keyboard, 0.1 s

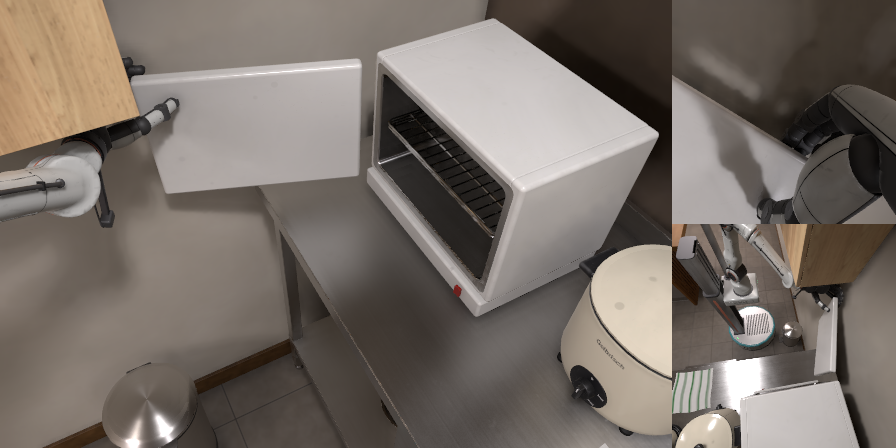R -338 607 869, 64 9 76, -77 2 64, 54, tips 22 28 177, 30 103 178, 6 103 178, -18 104 173, -39 107 155. Camera 1802, -1 74 67, 100 1 0

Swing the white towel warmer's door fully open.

> d1 s5 x2 thumb -1 1 0
